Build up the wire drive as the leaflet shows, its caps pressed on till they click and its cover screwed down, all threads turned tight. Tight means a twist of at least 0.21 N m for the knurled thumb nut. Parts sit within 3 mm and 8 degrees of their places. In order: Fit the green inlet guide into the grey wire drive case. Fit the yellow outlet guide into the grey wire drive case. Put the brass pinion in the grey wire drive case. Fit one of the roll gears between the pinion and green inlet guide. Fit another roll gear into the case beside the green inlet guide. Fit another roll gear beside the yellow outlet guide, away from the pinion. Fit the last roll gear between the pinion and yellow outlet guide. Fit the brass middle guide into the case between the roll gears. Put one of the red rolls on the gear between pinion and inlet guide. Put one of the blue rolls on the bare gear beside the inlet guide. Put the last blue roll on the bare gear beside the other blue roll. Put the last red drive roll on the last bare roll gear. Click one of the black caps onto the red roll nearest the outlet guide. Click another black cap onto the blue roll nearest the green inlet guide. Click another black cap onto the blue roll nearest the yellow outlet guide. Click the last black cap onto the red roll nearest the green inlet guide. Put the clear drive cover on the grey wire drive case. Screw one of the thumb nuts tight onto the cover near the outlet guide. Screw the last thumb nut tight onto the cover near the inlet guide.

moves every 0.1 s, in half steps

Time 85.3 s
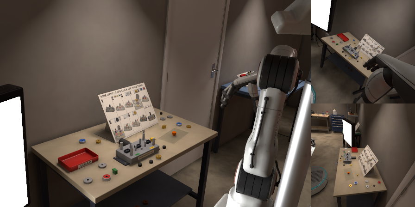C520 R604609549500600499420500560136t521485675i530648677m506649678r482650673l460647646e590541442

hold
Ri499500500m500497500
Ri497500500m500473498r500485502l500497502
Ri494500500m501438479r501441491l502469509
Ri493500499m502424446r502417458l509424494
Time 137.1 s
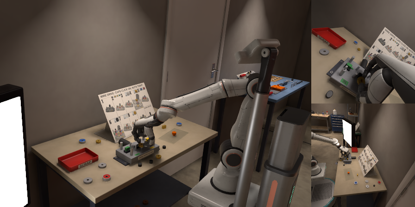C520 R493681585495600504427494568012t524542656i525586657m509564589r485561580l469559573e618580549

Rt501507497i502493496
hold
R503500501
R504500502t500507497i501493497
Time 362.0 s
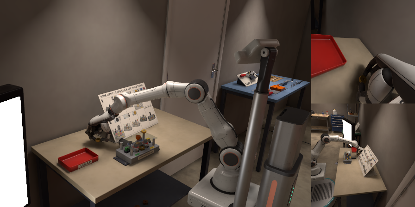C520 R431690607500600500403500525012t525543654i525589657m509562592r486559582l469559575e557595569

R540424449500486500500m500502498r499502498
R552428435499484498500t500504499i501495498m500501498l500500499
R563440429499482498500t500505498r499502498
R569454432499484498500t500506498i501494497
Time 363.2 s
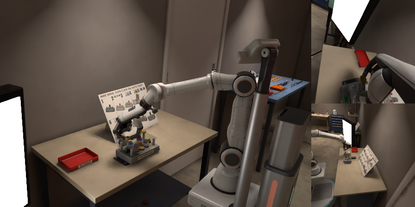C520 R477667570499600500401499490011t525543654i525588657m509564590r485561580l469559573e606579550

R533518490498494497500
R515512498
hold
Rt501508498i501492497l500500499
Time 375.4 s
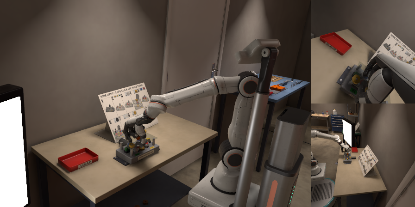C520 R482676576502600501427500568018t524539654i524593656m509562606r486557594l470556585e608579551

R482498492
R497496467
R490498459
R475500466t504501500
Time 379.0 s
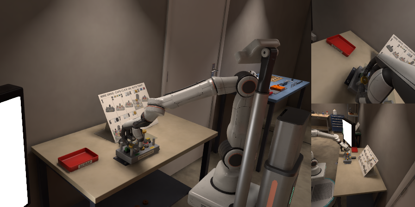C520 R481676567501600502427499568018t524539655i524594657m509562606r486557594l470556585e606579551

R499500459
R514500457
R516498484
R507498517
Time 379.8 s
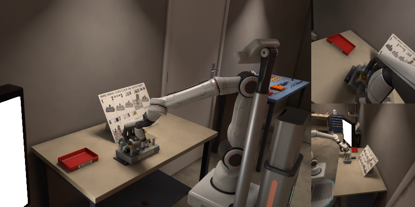C520 R485676568501600501427500568020t524539655i524598658m509562606r486557594l470556585e609579551

R544500512i500496499
R531500510i500494498
R483498535
R440498560i500498499
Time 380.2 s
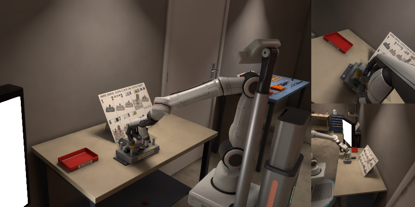C520 R488676571500600502427499568018t524539655i524593656m509562606r486557594l470556585e613579551

R448500537i500501500
R481500495
R497498467
R490500459
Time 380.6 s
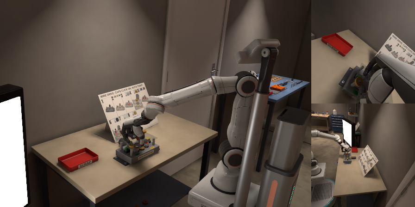C520 R481676572501600501427500568020t520537655i524594656m509562606r486557594l470556585e606579551

R476500467t505501500
R464500477
R456498488t508505499
R470500497t505508498
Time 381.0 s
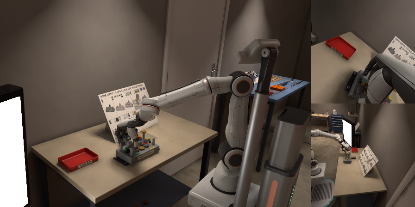C520 R474676568501600502427499568020t526537655i524594656m509562606r486557594l470556585e600579551

R517500502t502506498
R559498503498496501500t498501500
R553496504499476503500
R522500506500454500500t494498501
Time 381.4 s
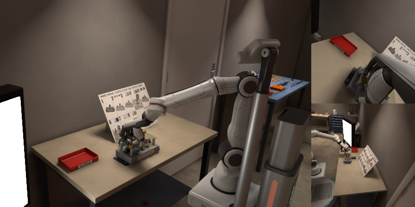C520 R481676568500600502419499559017t525540654i524594656m509562606r486557594l470556585e608579551

R502500503500446500500t498499500
R499498503500452500500
R501494502498458501500
R501496502498460501500
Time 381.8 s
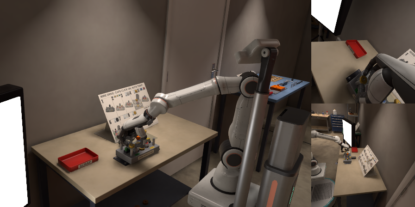C520 R481676568501600502404500527018t524539654i524594656m509562606r486557594l470556585e611579550

R499498503499462503500
R499500503498462501500
R501498502498462501500
R501498502498464501500
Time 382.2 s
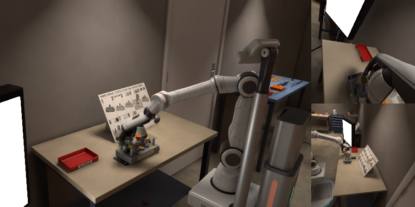C520 R481676568500600502400500498018t524539654i524594656m509562606r486557594l470556585e609579550

R501498502498462501500
R498500501498458501500
R498498501498456501500
R500498500498462501500
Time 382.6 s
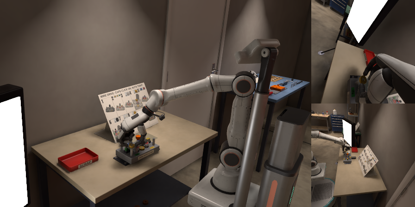C520 R481676568498600502405499468018t524539654i524594656m509562606r486557594l470556585e605579551

R501498502497478499500
R500498500497494499500
hold
hold
Rt500505500i500496500
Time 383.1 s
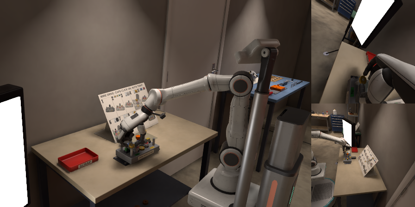C520 R480676568499600501408499462018t524539654i524594656m509562606r486557594l470556585e602579552

hold
Ri500496500
Rt500498500i500496500
Ri500496501
Ri500495500
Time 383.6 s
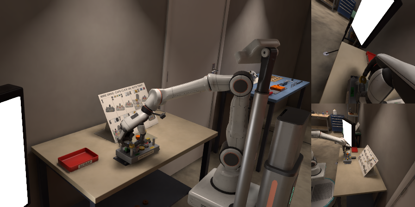C520 R480676568499600501407499462013t524541655i525589656m509562605r486557594l470556585e602579552

R503500501500508500500t501505498i501496498m500500499r500500498l500500499
R505500501500528500500t502513495i502490494m500499495r500500496l500500496
R505500501500544500500t502519493i503485491r500500496l501500496
R505498501500548500500i503484491m500500495r500500496l501501496
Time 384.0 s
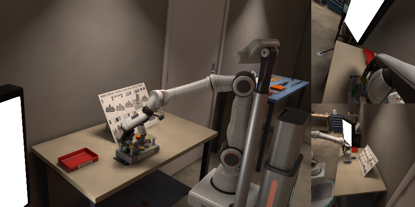C520 R481676568499600501402500479010t523544653i525587655m509561601r486557591l470556581e605579551

R505498501500546500500t503518494i503482492m500500495r500500496l501501496
R503498501501542502500t504517493r500500496
R503498501501540502500m500500496r500501496l500501497
R505498501501538502500m500500496r500501496l500501497
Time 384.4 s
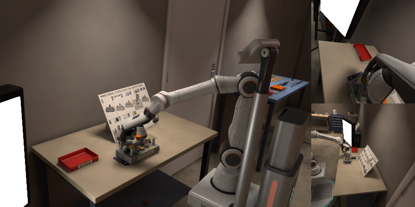C520 R481676568500600501401500511009t521544654i525587656m509562596r486557586l470557577e610579550

R505498501502538499500
R504500500502540499500t506517493i503483492m500500496r499501496l500501497
R504500500502544499500
R506500499500548500500t508517493i503482491m500501497r499501497l500501498
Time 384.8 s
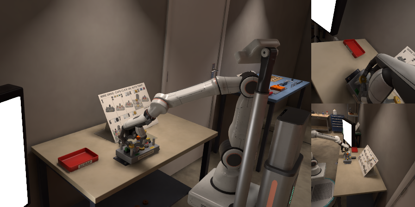C520 R481676569500600501408500540008t520545653i525587656m509562591r486559581l469558574e611579550

R504500495502552499500
R503500494502556499500i503483492m500502498r500502499l500501499
R501498495502558499500
R501500495503558498500
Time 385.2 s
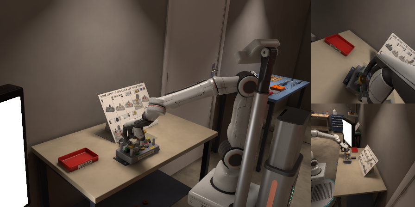C520 R482676569500600500428500569009t518545653i525587656m509563589r486560580l469559572e606579551

R500500493502554496500t511517493r500501499
R501500495501536497500
hold
R502500496502504499500
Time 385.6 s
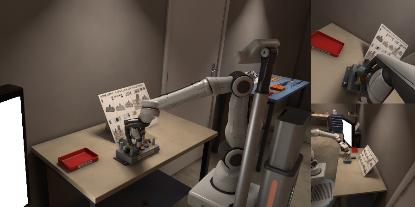C520 R482676569501600501453500588008t520546653i525586656m509564589r486561579l469560572e600579550

R499500494
hold
R496500493499502498500
R496500493499518498500
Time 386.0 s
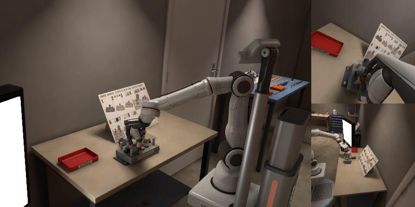C520 R483676569501600501454500589008t521546653i525586656m509564589r486561579l469560572e599579550

R498500492501534497500
R497500490501526497500
hold
Rt506515494
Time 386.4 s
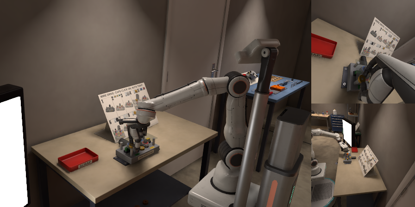C520 R483676569501600500469500595007t520547653i525586656m509564589r486561579l469560572e595579549

hold
Rt505512495i502487494
Rt503504498i501495498
Rt501499500i500499500
Rt501498500i500501500
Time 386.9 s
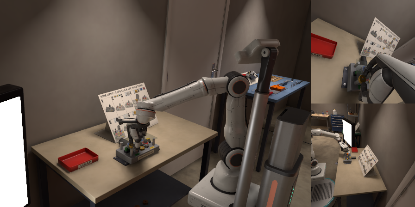C520 R483676568501600501469500595009t518546653i525588656m509564589r486561579l469560572e594579549

R497500495t502498500i500501500
Rt502498500i500501499
Rt502495501i500503499m500499502r500499501l500499501
R501500497500500500500t503490503i499507500m500499508r500498506l501498505
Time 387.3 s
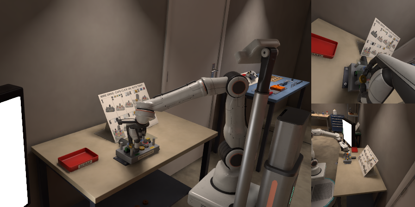C520 R482676568502600501469500595015t520542654i525592656m509563590r486560580l468559573e594580549

Rt503492501i499508500m500497510r500498505l502496506
Rt502497500i499505500m500498510r500498509l501499506
Rt502501499i500501500m499500508l500499503
Rt501501500i500499500m499501506r500499506l500500502
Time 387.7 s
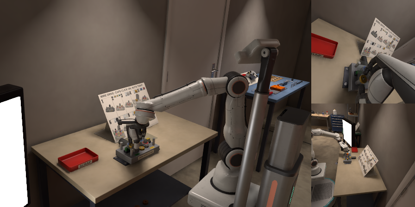C520 R482676568502600501469500595022t523536654i524598656m509561603r486557590l469556579e594580549

R501498502500496500500l500500502
R501498502498472501500i500499500r500500503l501500502
R499498503498444504500l500500502
R502498503499428505500m500500501l500500502
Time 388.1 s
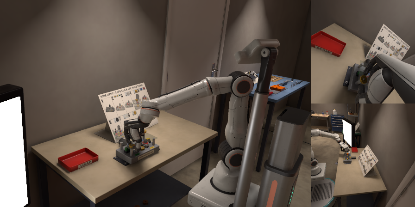C520 R482677568501600500444500583022t523536655i524597656m508562605r486557593l469556582e599579550

R501498502498426504500l500500502
R501496502498434504500
R501496502499442503500l501499501
R501496502499448503500l501499501
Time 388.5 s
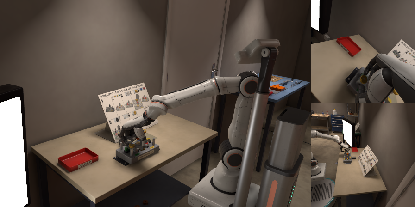C520 R482677568501600500412501548021t524537655i524597656m508562605r486557593l470556584e610579550

R500498504499454503500
R500496504498460504500
R499498503498462504500
R499498503499468503500
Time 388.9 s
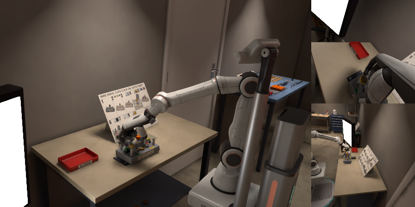C520 R481677568500600500402500519021t524537655i524597656m508562605r486557593l470555584e611579550

R501498502499482503500
R501498502
hold
hold
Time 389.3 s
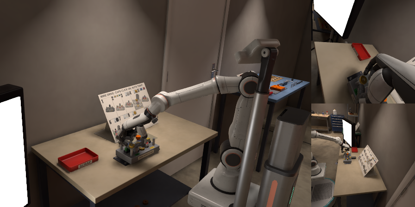C520 R481676568499600500401499514021t524537655i524597656m508562605r486557593l470555584e611579550

hold
Rt500501500
Rt501505500i501495500
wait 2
Ri500495500
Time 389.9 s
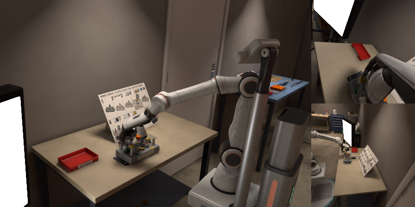C520 R481676568499600499401499514015t524541655i525593656m508562605r486557593l470555584e611579550

Rt500501500
Rt500501500i500495500
Rt500499500i500499500
Rt500506497i501492496m500500497r500500498l500501498
Rt502514494i503486493m500500495r500500496l501500496
Rt502517493i503483491r500500496l501501496
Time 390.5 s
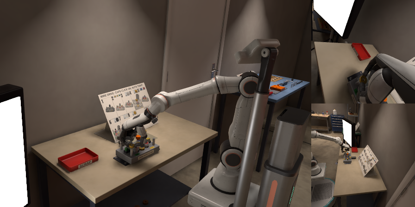C520 R481677568499600499401500514010t524543654i525588656m509562602r486557591l470556582e611579550

R503498501500510500500i503484492m500500495r500500496l501501496
R504498500499526498500t502518493i503482492m500500496r500500496l501501497
R504498500500536500500m500500496r500500496l500501497
R504498500500540500500m500500496r499501496l500501497
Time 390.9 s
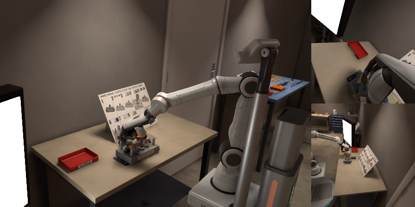C520 R481677568500600499404500529009t521544654i525588656m509562597r486557586l470557578e611579550

R504498500502544499500t506517493i503482492m500500496r499501496l500501497
R503500501502548499500m500500496r500501496l500501497
R504500500502552499500m501501496r500501497l500501497
R504498500500548500500
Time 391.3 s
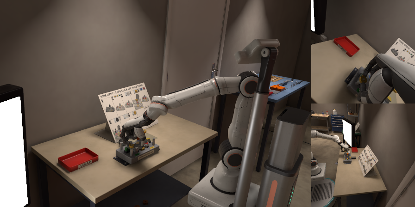C520 R482676568500600499420500560009t520545653i525587656m509562592r486558582l469559574e609579551

R501498497502528499500m500502498r499502498
hold
hold
R502500499500518500500t507517494m500500499r500502499
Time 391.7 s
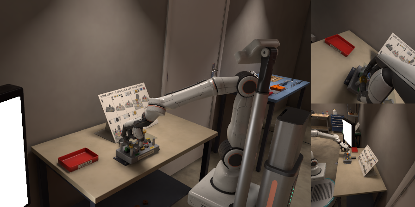C520 R481676568500600500428500569009t521545653i525587656m509564590r486560580l469559573e607579551

R503500498500536500500
R503500498502528499500
hold
hold
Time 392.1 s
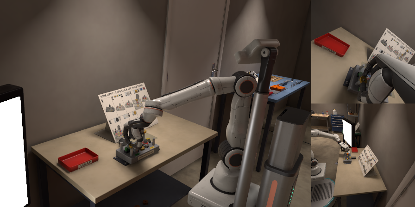C520 R481676568499600501441499580009t521545653i525587656m509564589r486561580l469559573e603579551

Rt506513495i502487494
Rt502504498i501495498
Rt500499500i500501500
Rt500499500
Rt501498500i500501500
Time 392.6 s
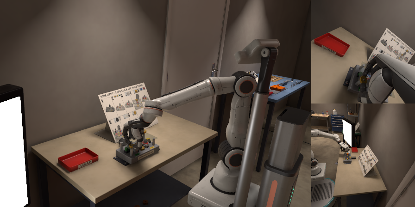C520 R481676568500600501441499581012t520543653i525590656m509564589r486561580l469559573e603579551

Rt501498500i500501500
Rt501494502i499506500m500499503r500499502l500499502
Rt501490502i498511500m500499508r500500505l500498505
Rt502493501i498510500m500497510r500498505
Ri499504500m500499510r500495506l501498508
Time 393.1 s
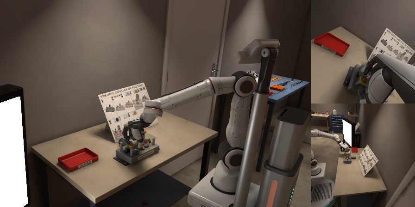C520 R482676568500600501441499581025t521534655i524600656m509562596r486560584l469557577e603579551

R501498502m500500508r500497506
Rt501500500r500498505l501499506
R501496502m500501503
R503480501r500500503
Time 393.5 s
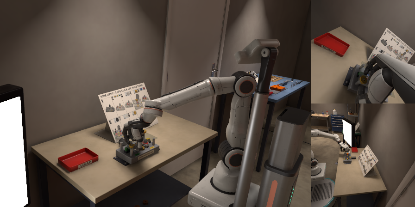C520 R481676568500600501441499581026t523534655i523600656m509562604r486556591l470555584e603579551

R504458500498496501500
R507434496498484501500r500501502
R513418490500470500500r500501502
R527410479500462500500
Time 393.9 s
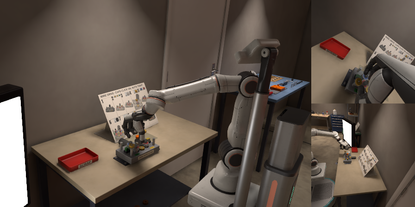C520 R483664567500600500432499573026t523534655i523600656m509562605r486557593l470556585e610579551

R541412467500460500500
R553434455500462500500
R556456449497466499500
R538480466497480499500
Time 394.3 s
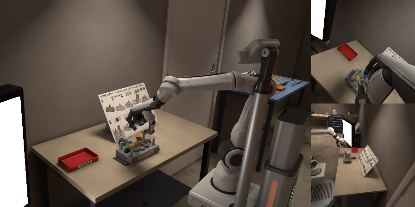C520 R491650559499600501416499554026t523534655i523600656m509562605r486557594l470556585e627582552

hold
R502502499498498497500
hold
hold
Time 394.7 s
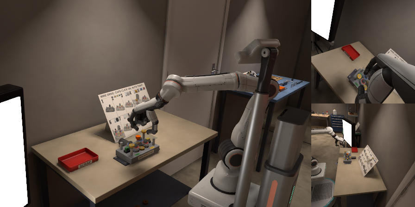C520 R494649556500600500412500548026t523534655i523600656m509562605r486557594l470556585e629582552

hold
hold
hold
R501500502
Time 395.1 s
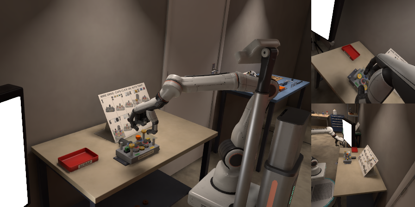C520 R495649556500600500412500548026t523534655i523600656m509562605r486557594l470556585e629582552

hold
hold
hold
hold
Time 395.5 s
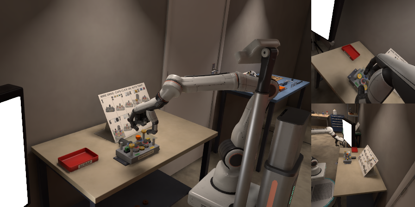C520 R495649556500600500412500548026t523534655i523600656m509562605r486557594l470556585e629582552

done
